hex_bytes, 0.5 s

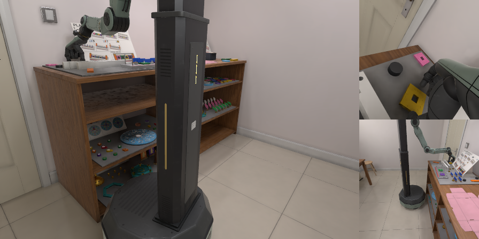R -650 133 1342, 0 100 0, -93 0 35, 42, tips 19 14 142, 19 97 143, 8 52 89, -13 48 80. Base. Camera 1045, 1 35 94, 100 -2 0

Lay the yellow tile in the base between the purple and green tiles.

80080287B7F77F97FFA4B8068087F48067FA7ED800800800800800800800800800
